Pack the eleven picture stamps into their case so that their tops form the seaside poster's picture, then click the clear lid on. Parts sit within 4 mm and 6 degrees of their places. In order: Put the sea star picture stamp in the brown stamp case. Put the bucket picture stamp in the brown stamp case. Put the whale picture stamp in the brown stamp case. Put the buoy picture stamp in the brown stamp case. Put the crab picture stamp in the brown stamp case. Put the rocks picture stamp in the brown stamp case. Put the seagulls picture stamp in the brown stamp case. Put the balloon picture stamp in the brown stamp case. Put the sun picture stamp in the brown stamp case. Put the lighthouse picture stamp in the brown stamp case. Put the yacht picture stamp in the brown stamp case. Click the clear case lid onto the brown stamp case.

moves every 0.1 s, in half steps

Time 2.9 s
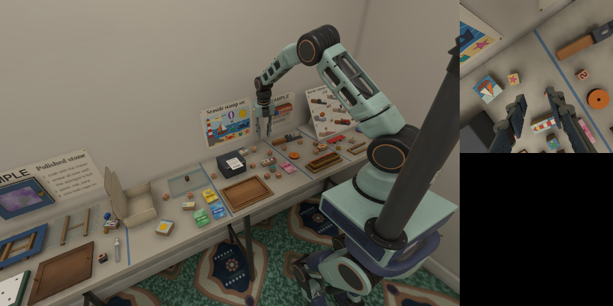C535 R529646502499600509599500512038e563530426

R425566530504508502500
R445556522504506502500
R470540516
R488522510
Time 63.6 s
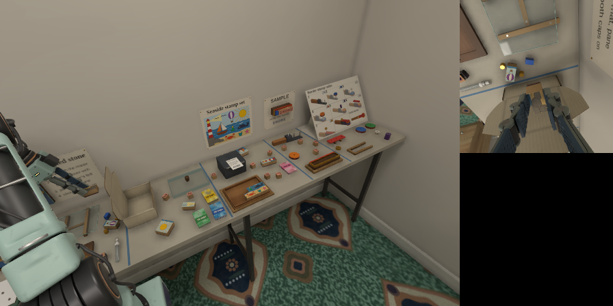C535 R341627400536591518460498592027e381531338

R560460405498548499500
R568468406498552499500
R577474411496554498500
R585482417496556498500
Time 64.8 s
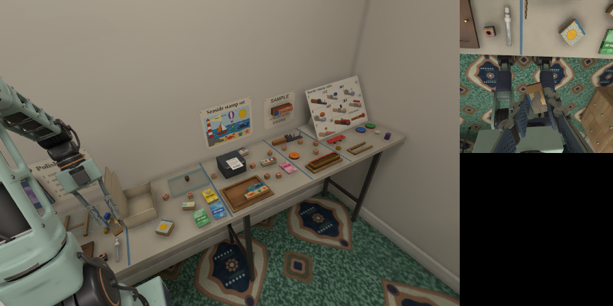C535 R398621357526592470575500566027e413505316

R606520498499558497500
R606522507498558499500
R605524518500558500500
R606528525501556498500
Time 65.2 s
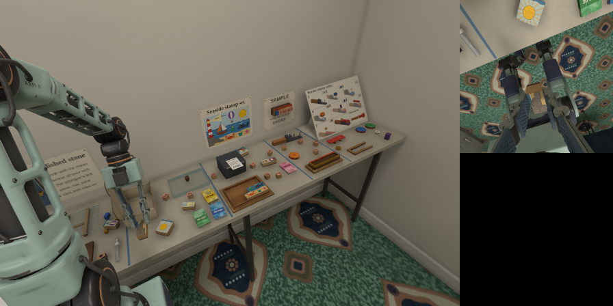C535 R418625358513591461595501532027e420505319

R604528533501556498500
R600528540501554498500
R600530547501552498500
R598532555501550498500
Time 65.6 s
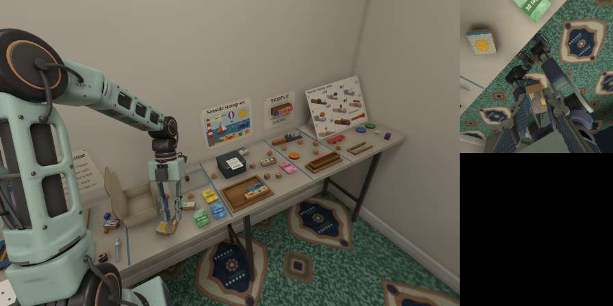C535 R443632366494591459599500485027e427510332

R598532559501548498500
R593532564501548498500
R592532567503548499500
R588534570503544499500
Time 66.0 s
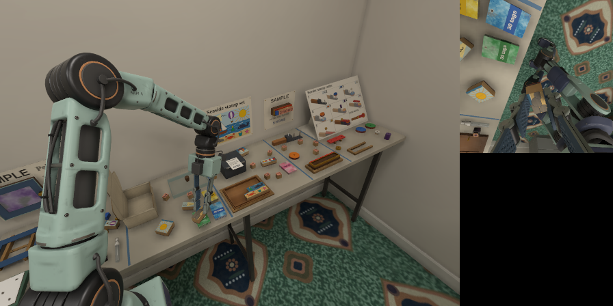C535 R464639380479591464587500450027e438522348

R586534574501544498500
R584536579501544498500
R584538583503542499500
R579540583503540499500
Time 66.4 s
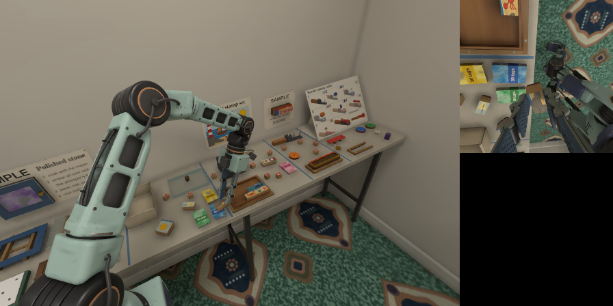C535 R481646394470591471569499428027e453540360

R572540580504538497500
R559538571502532496500
R543534557503526499500
R524526536503516499500
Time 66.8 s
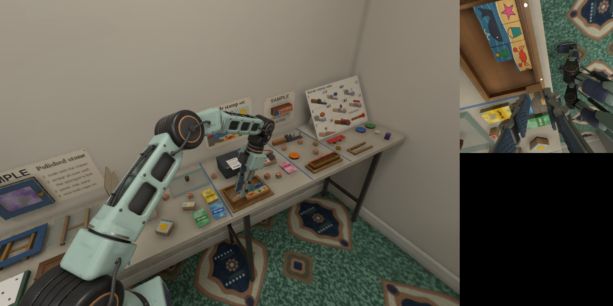C535 R497655411464591481546499411027e466559365

R507516517503508499500
R498506508
hold
hold
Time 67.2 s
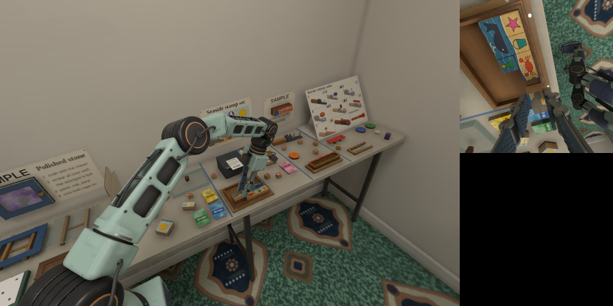C535 R498657413464592483543500410027e468561365

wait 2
R500500500
R500502500
R499506502
R498510504499498502500
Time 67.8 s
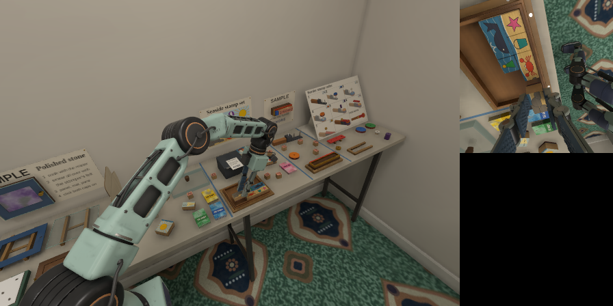C535 R498658413464592483543500410027e468562365

R498512504
R499512502
R499510502
R500510500
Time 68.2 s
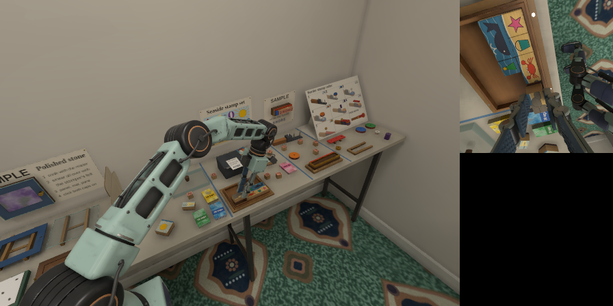C535 R498660414463591482544500410027e469564366

R500512500
R500512500
R500512500
R500510500
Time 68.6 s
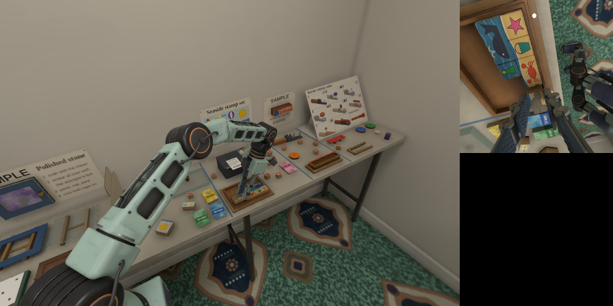C535 R498663414463591482544500410027e469566366

R501510498
R501510498
R502512496
R502510496
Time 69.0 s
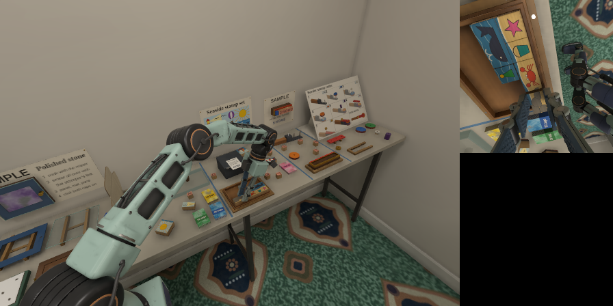C535 R498665413463591482544500410027e469567366

R501506498
hold
hold
R501502498500500500510
R501502498500500500507
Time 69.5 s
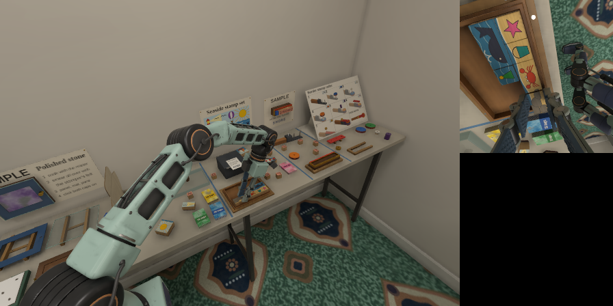C535 R498666413463591482543500410027e469567366

hold
hold
R497498501
R499486502
